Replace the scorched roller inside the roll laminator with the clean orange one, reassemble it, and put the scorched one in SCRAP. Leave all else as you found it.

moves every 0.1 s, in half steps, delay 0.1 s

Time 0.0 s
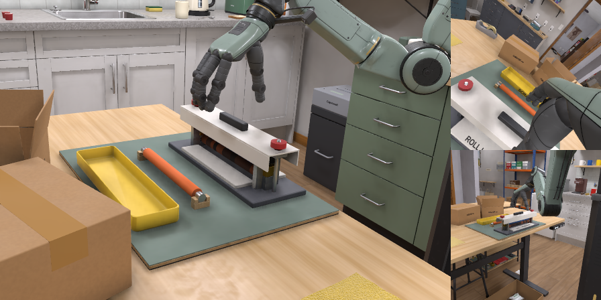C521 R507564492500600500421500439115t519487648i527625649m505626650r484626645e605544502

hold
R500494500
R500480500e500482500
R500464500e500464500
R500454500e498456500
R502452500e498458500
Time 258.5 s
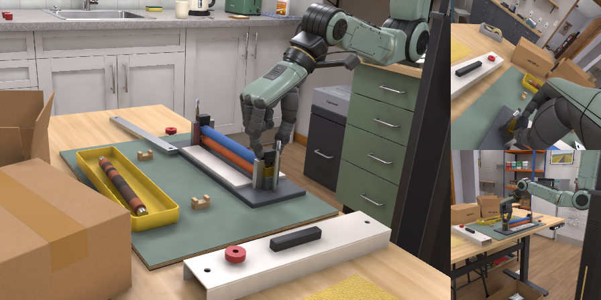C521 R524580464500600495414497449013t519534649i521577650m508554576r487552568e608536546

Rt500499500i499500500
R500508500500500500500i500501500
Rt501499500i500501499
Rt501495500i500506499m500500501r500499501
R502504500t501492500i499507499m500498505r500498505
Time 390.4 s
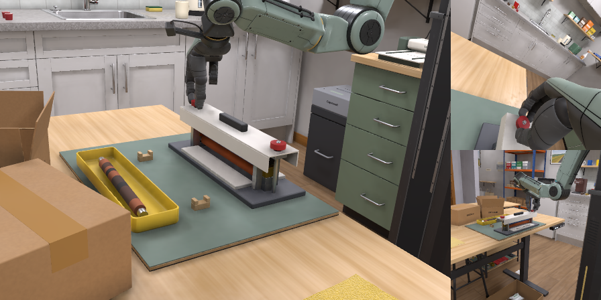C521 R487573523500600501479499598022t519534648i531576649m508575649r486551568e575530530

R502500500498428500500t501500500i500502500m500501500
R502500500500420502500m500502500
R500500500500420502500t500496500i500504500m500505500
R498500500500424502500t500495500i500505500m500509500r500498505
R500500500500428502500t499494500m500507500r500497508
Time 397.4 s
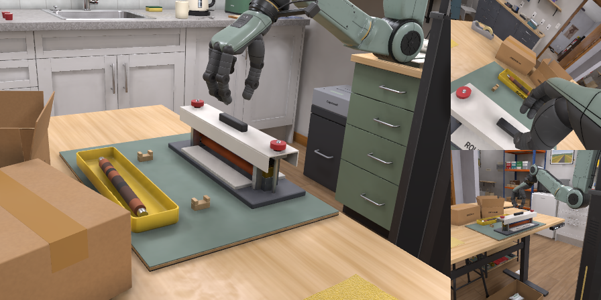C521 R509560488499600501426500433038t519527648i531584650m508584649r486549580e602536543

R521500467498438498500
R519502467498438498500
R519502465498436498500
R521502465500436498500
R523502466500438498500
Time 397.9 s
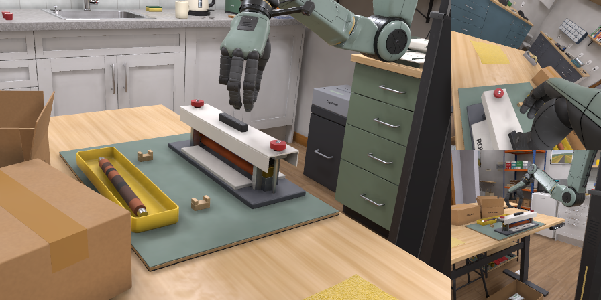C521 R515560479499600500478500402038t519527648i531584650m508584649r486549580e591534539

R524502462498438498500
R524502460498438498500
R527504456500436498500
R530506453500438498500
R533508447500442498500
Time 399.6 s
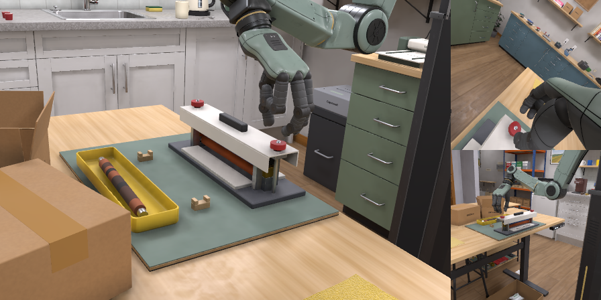C521 R528564458500600500562500421038t519527648i531584650m508584649r486549580e575529524

R500500500
hold
R502502500m500501500
R502514500500498500500t501504500i500498500m500499500r500500499
R502526500t500501500i500500501m500500501r500499500
R502528500t501504500i500498500m500498500r500500499
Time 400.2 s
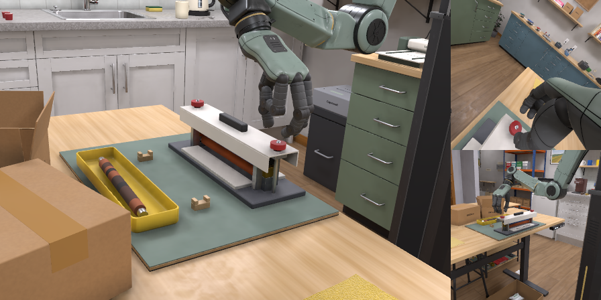C521 R528567458500600500562500422035t519529648i531583650m508584649r486549579e575529524

R500526500t500501500m500499500r500500501
R500522500t500504500i500495499m500496500
R500518500i500495500m500495500
R500510500t500503500
Rt500499500i500501500m499500500
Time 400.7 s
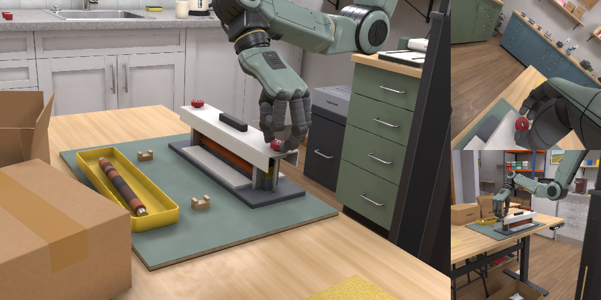C521 R528573458500600500562500422028t520532648i531579650m508579650r486548580e576529525

Rt500504499i500500499m500499499r500500499
R500500500t501511497i499496498m500496498r500500496
Rt501518495i499492498m500493497
Rm500494498r500500496
Rt501516496m500494499r500500497
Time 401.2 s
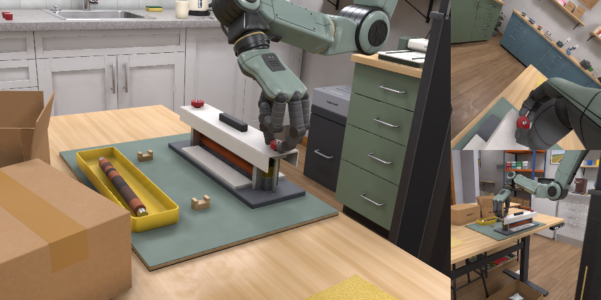C521 R528573459500600500562500422021t520536648i530576649m508576648r486549576e576529525

Ri499494499r500500497
R500500498502506500500t501516496r500500497
R500500498502538500500r500501497
R500500498500570500500r500501497
R500500498498582502500m499494497r500501497
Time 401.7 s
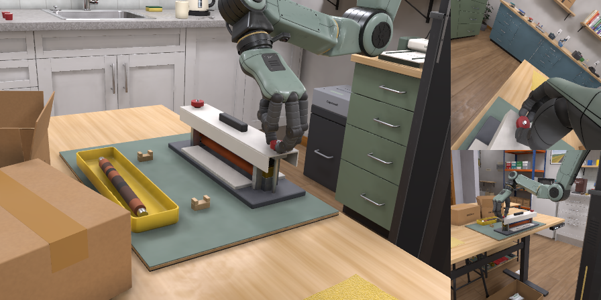C521 R528573458501600501538501408021t519536648i530575649m508576649r486549571e582532529

R500500498500584502500t502518495i499493498m499492497r500501497
R500500498500578502500
R498500498500572502500
R498500500500568502500t504518495r500502499
R498500500500564502500
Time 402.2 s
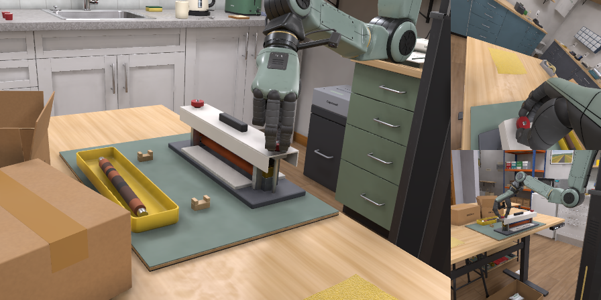C521 R528573458500600501467501406020t518536648i530574649m508576649r486551568e599535539

R498500500500560502500
R498500500500558500500
R498500500500558500500
R498500500500558502500
R500500500500560502500
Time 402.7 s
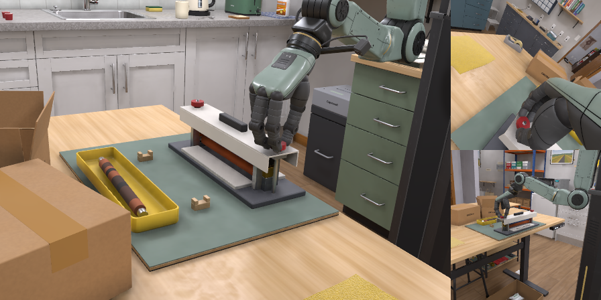C521 R528573458500600500422500438020t518536648i530574649m508576649r486552567e605536543

R498500502500560500500
R498500502500560498500
R498500502500564500500
R498500502502566500500
R500500502502548500500t507518495
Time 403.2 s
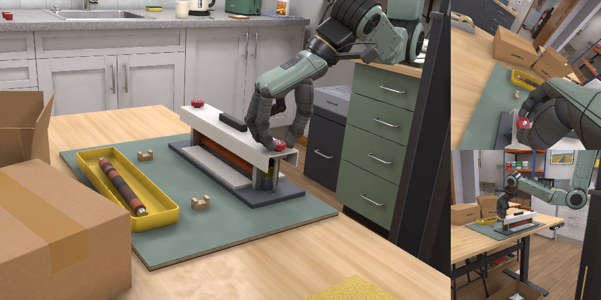C521 R528573458499600499400499493020t517536648i531574649m508576649r486552567e602535537

hold
Rt508516496i499495499
R499498504500502498500
Rt508516496
R498500502t507513497i499495499m500493498
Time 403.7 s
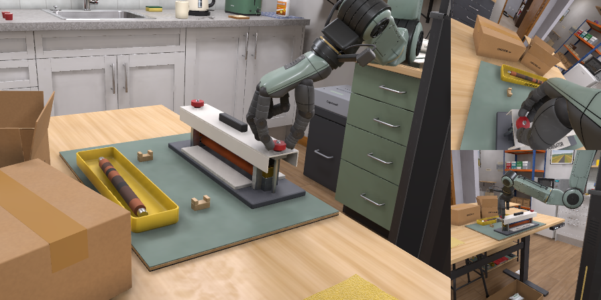C521 R528573458499600500400499502020t518536648i531574649m508576649r486552567e601535535

Rt503506499i499498499m500497499
Rt499500500i500501500m500501500
hold
Rt500500499i500501500m500501500
Ri500501500m500501500
Rt500499500i500502500m500502500
Rt501495500i500507500m500506500r500499502
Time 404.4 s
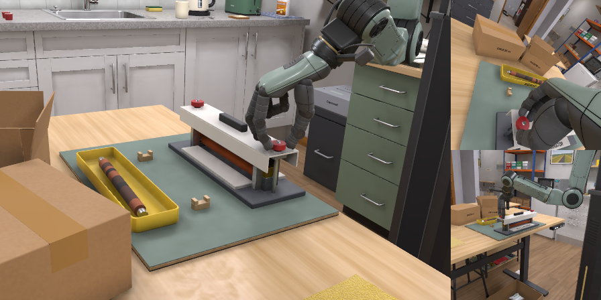C521 R528573458500600500400500502024t517533648i531576649m508578649r486552567e601535535

Rt502493500i499510500m500506500r500498506
R500486500t502495500i500507500r500499506
R500464500r500499506
R500444500r500499506
R500430500r500498505
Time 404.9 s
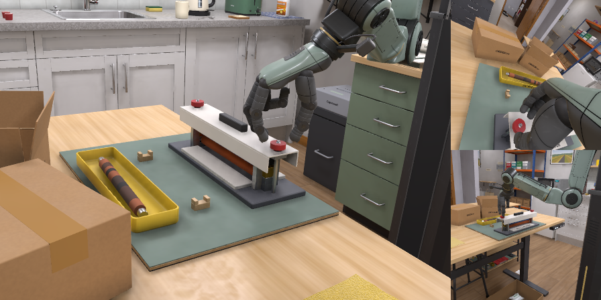C521 R528566458500600500400500502038t519527648i531585649m508584649r487550576e600535533

R500434500m500501501r500499504
R500448498r500499502
R500472498
R500490500
hold
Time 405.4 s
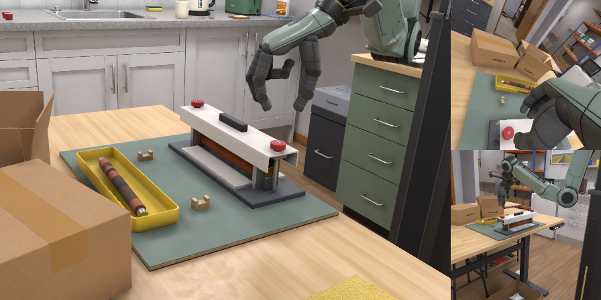C521 R528554458500600500400500502039t519527648i531585649m508585650r487548580e597534529

hold
hold
hold
hold
hold
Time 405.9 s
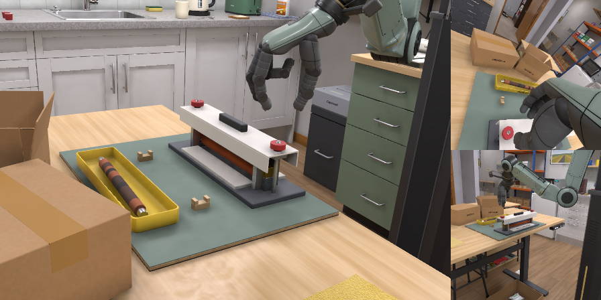C521 R528554458500600500400500502039t519527648i531585649m508585650r487548580e597534529

hold
hold
hold
hold
hold
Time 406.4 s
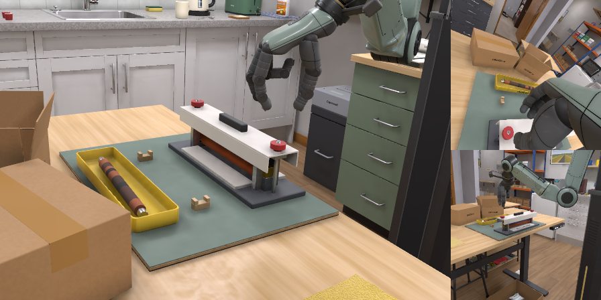C521 R528554458500600500400500502039t519527648i531585649m508585650r487548580e597534529

done
